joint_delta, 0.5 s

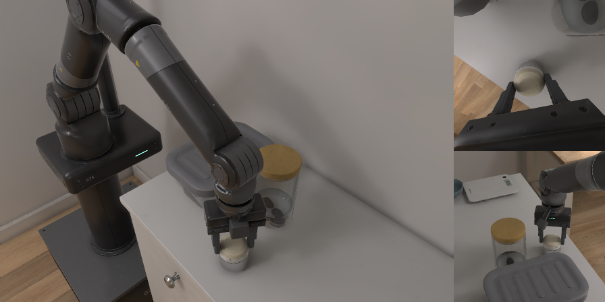R joints -5 35 -2 87 1 58 33, 682 40 57, 0 0 -100, 51 86 0, 60. Camera 993 -262 664, -57 52 -64, 67 74 0

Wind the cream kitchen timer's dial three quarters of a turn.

R500500500501500499500518
